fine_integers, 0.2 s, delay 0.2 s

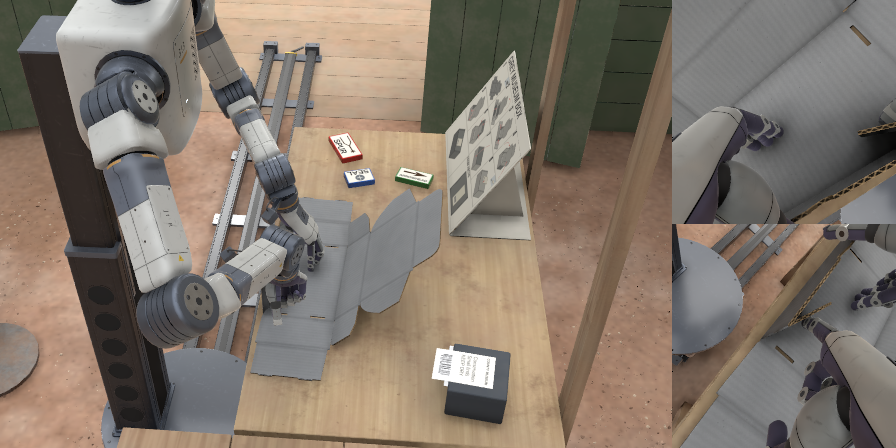R 296 -178 853, 2 -37 -93, -3 93 -37, 58, tips 16 20 106, 26 142 99, 6 44 75, -10 40 66, -21 39 60. L 292 22 838, -38 3 -92, -92 7 38, 96, tips 15 10 123, 21 -106 124, 4 -104 124, -12 -107 122, -28 -104 102. Base. Camera 484 -1335 2134, -5 75 -66, 100 6 0
29565,-17810,85267,-526,30740,-5923,5817,1617,1961,10649,2589,14166,9927,577,4390,7467,-972,4006,6591,-2138,3928,5986,29154,2164,83792,19399,-20840,-4160,9600,1501,1031,12330,2092,-10585,12411,399,-10439,12448,-1231,-10696,12178,-2807,-10437,10216,0,0,0

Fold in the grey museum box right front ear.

32805,-20496,84607,973,31052,-5106,5989,1613,1876,10655,3060,14632,9300,579,4391,7476,-979,3958,6596,-2084,3928,6035,29137,2301,82590,19008,-20614,-4610,9600,1483,766,12401,2086,-10626,12397,725,-13012,11795,-1256,-10739,12135,-2801,-10458,10254,-2,9,-1
